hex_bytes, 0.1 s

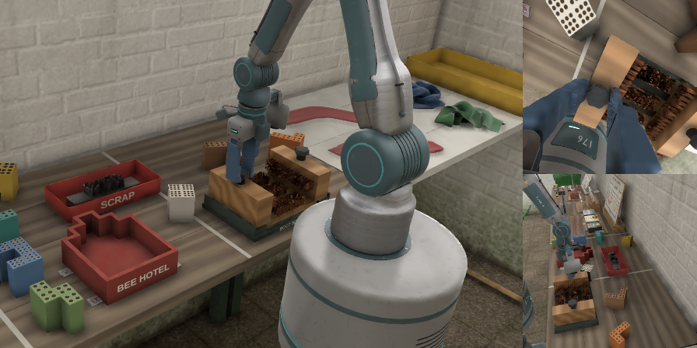R 38 712 1302, 0 100 0, 59 0 81, 36. Base. Camera 843, 5 48 88, 99 -11 0

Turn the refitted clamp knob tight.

8008008007F6802806B96800800800
